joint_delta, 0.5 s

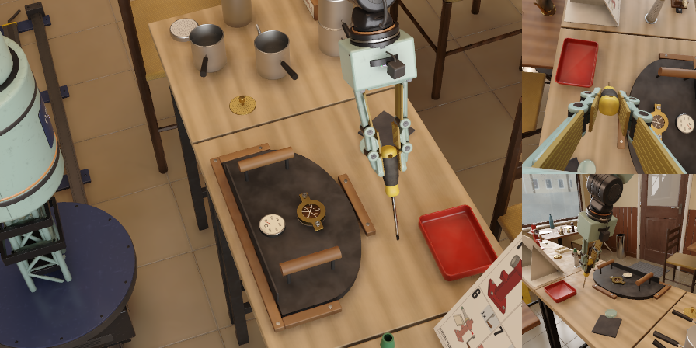R joints 28 45 92 -38 38 95, 764 -539 162, -2 -42 -91, -100 5 0, 31. Torso joints 162. Camera 283 -1513 1411, 15 63 -76, 95 -30 -6

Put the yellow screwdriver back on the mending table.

R471510537464476573489
